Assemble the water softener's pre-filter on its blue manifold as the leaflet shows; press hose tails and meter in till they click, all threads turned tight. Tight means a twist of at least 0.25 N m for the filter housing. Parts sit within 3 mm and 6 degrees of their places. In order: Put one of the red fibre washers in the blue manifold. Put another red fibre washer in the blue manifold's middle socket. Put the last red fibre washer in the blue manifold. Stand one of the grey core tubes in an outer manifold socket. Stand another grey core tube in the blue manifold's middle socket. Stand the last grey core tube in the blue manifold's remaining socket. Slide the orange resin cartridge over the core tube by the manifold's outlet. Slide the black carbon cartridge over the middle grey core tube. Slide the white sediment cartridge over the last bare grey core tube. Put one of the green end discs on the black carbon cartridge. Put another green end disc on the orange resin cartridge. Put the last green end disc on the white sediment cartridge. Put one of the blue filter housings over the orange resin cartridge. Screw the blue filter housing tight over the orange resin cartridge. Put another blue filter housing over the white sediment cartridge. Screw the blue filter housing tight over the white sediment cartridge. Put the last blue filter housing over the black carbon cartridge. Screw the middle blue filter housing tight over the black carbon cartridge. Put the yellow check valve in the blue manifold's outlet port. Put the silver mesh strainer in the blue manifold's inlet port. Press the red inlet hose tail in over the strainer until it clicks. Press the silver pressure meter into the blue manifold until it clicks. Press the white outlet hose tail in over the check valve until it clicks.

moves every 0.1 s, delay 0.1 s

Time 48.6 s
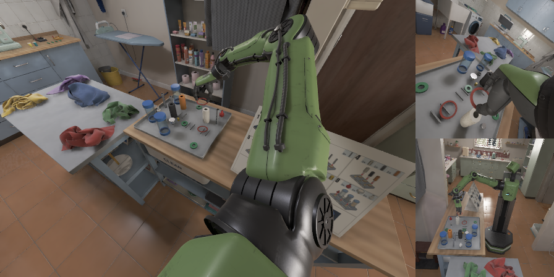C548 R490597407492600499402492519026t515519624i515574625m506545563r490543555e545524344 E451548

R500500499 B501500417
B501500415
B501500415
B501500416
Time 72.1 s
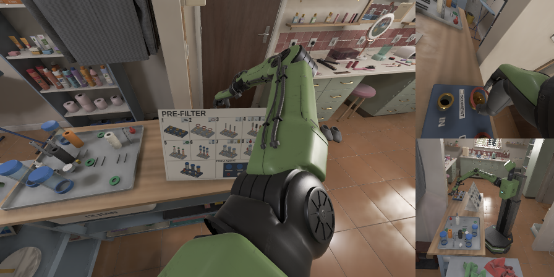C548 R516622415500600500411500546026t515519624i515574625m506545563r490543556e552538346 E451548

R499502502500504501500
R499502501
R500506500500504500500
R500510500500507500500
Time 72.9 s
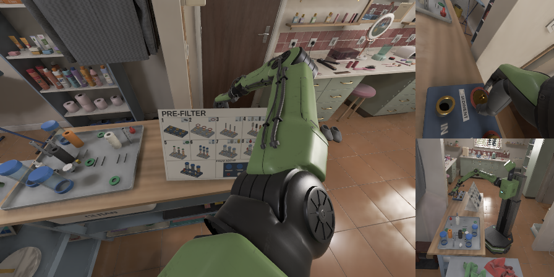C548 R516627416499600500420499560026t515519624i515574625m506545563r490543556e553539346 E451548

R500499500
R500499500
hold
hold
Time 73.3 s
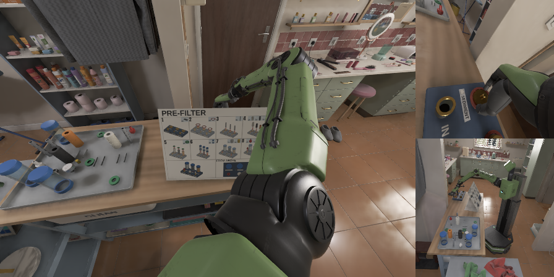C548 R516627416499600500421499561026t515518624i515574625m506545563r490543556e553539346 E451548

Rt500507499i501493499r500500501
Rt500503500i501498500m500499504r500498504
Rt500497500i500504500m500499508r500498508
Rt500496500i500506500m500500508r500500507
Rt499495500i499506500m500500506r500499506
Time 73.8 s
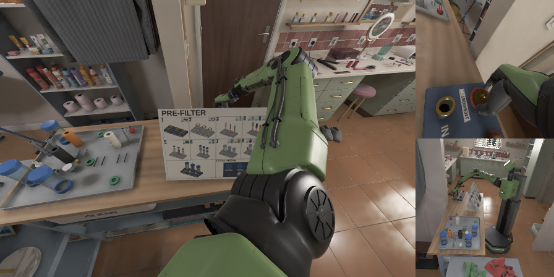C548 R516627416499600500421499561027t515517624i516576625m506544569r490541562e553539346 E451548

Rm500499504
Rt500499500i500501500
Rm500500501
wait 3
R499490500500493500500t500504500i500496500
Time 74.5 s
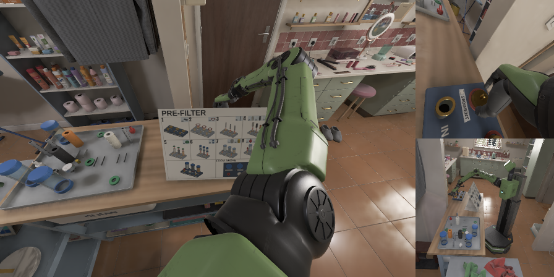C548 R516627416499600500421499561033t515514624i515580625m506544574r490540566e553539346 E451548

R498480499500487500500t500512500i500488500
R492476498499486500500t500504500i500494500
R484477495499487500500t501512498i501489498m500500499r500500499
R472477491499487500500t500501500i500497500m500500501r500500501
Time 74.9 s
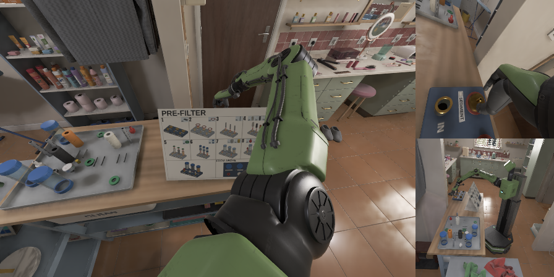C548 R514620416499600500413499549021t515521624i515572625m506544574r490540566e551537346 E451548

R463475488499486500500t500502500i500497500
R459473484499485499500t500503500i500497500m500500501r500500501
R460472483499485498500t502521494i503480493m500500497r500500497
R467476484499488499500t500503500i500497500m500500499r500500499
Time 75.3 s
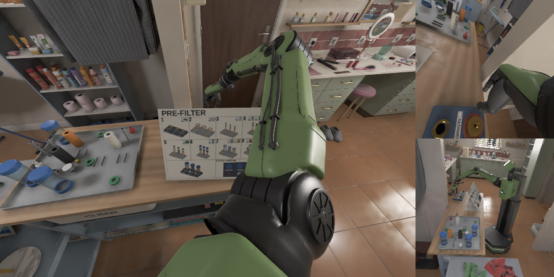C548 R498609410500600498404501527013t516527624i516566625m506544575r490540566e542527346 E451548

R476482487499491499500t501511497i501490497m500500498r500500498
R488490492t499489503i498512503m500500502r500500501
Rt499491502i498509502
R500500499
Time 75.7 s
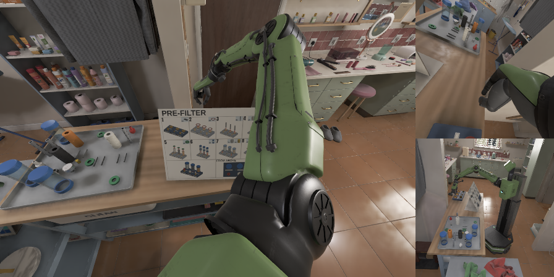C548 R490602406502600498401503517000t516536622i517557623m506544573r490540565e538524346 E451548

Rr500500501
hold
hold
B500500503
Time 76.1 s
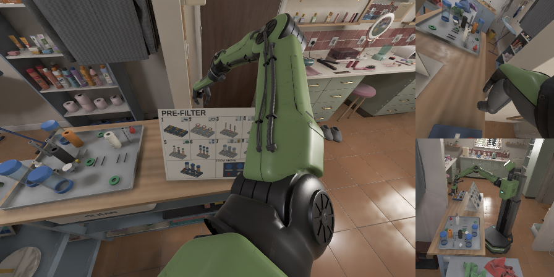C548 R490602406502600497401502517015t515526624i515567625m506544575r490540566e538524346 E451548

B500500513
B500500528
R498500499 B500500544
R497500499 B500500556
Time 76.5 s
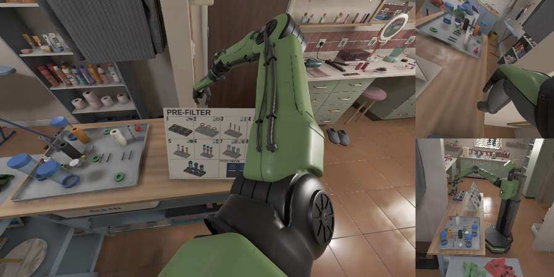C548 R490602406502600497401502517015t515525624i515567625m506544575r490540566e540524346 E451548

B500500565
R498499500 B500500571
B500500575
R499500499500499500500 B500500575
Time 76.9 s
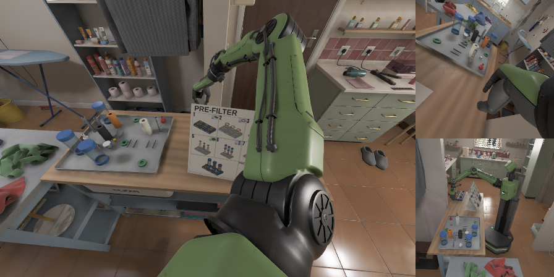C548 R489602406502600498402502517015t515525624i515567625m506544575r490540566e538523346 E451548

B500500571
B500500564
R501499500 B500500555
B500500543
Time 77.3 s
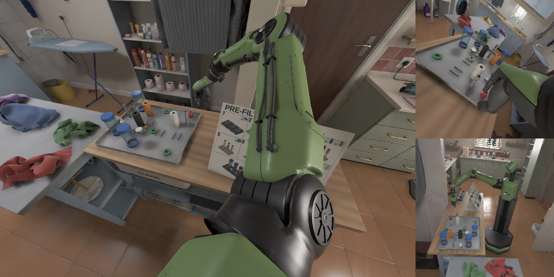C548 R489602406502600498401503516015t515525624i515567625m506544575r490540566e541523345 E451548

B500500529
R502500500 B500500513
R503500501
hold
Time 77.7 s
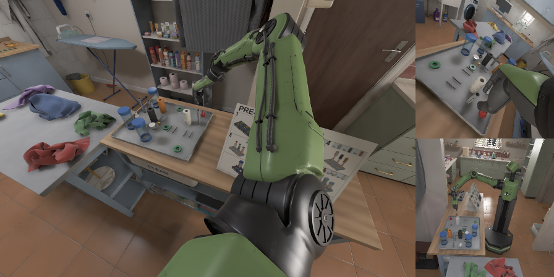C548 R490602406502600498401503516015t515525624i515567625m506544575r490540566e538523346 E451548

hold
hold
hold
R492495498501500501500
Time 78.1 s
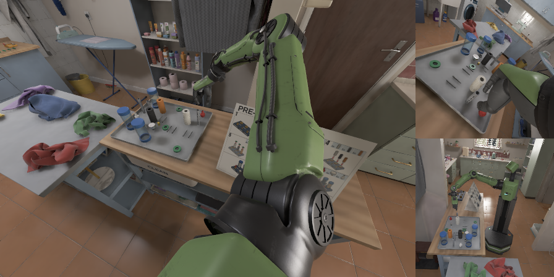C548 R490602406502600498401502516015t515525624i515567625m506544575r490540566e538524346 E451548

R485492496502500502500
R486497495502502501500
R491504496501503501500
R496505498
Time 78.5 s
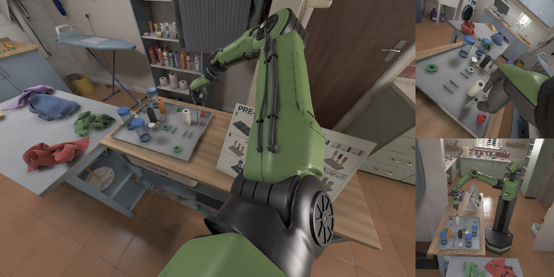C548 R485601405500600500402500519015t515525624i515567625m506544575r490540566e538522346 E451548

R499502500500501500500
R500500500500501500500
hold
hold
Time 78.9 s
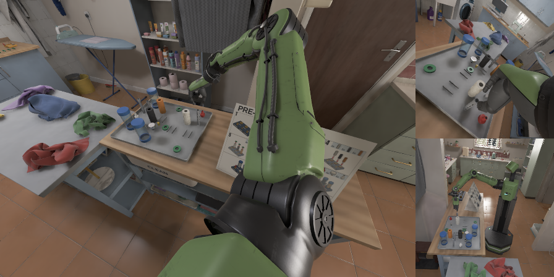C548 R484602405500600500402500520015t515525624i515567625m506544575r490540566e538522345 E451548

R500500500
hold
hold
R499500499
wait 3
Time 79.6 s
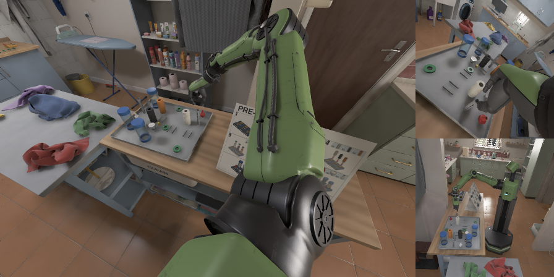C548 R484602405500600500402500520015t515525624i515567625m506544575r490540566e538522345 E451548

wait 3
R499510501500505500500
R499519502500511500500
R500523502500512500500
R500521501500511500500
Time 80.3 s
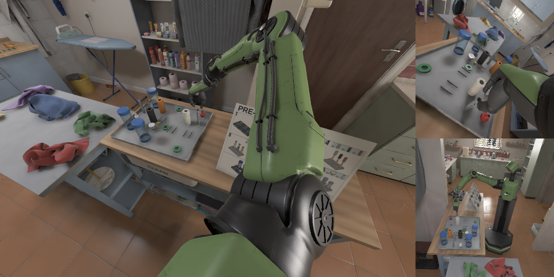C548 R484607405500600500404500530015t515525624i515567625m506544575r490540566e538523346 E451548

R500520500500511500500
R500518499500511500500
R500511500
hold
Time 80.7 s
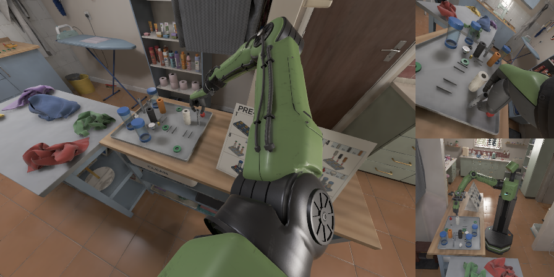C548 R484615405500600499410500544015t515525624i515567625m506544575r490540566e538525347 E451548

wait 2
Rt500505500i500496500
R499500500500501500500
Ri500496500
R500500499500500500500t500504500i501496500
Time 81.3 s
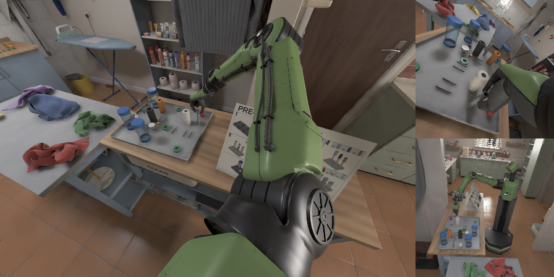C548 R484615405500600500410500544010t515529624i515564625m506544575r490540566e538525347 E451548

Ri501496500
Rt500504500i501496500
Rt500504500i500497500
Rt500504499i500496499m500500499r500500499
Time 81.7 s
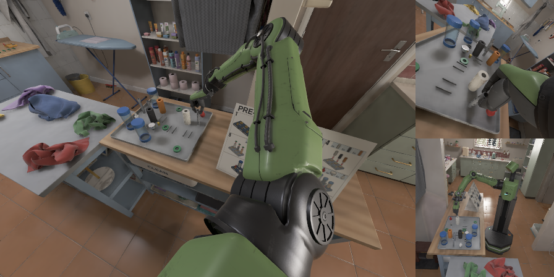C548 R484616405500600500410500544005t515532624i516561626m506544575r490540566e538525347 E451548

Rt501508497i501492497m500500497r500500497
Rt501512496i502487495
Ri502489496m500500497r500500497
Rt501512496i502488496m500500497r500500497
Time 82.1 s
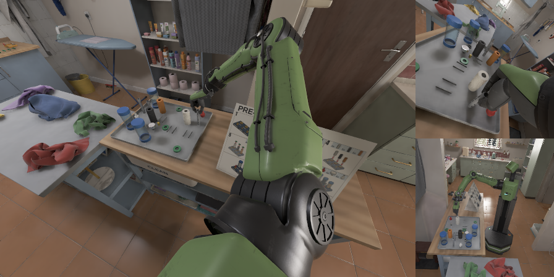C548 R484616405500600500410500544003t515533624i516559625m506544572r490540564e538525347 E451548

Rm500500497
Ri501489496m500500497r500500497
hold
R500495500500497500500m500500497r500501497
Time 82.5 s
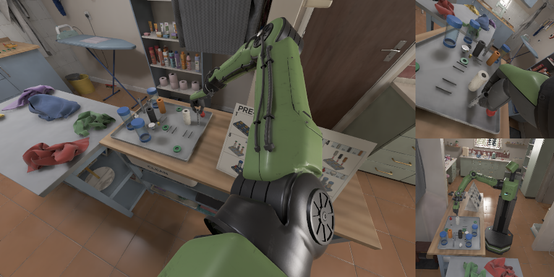C548 R484616405500600500410500544003t515534624i516559625m507544568r490540560e538525347 E451548

R500487500500493500500
R500479500500489500500m500500497r500501498
R500474500500487500500
R500473500500487500500m500500497r500501499
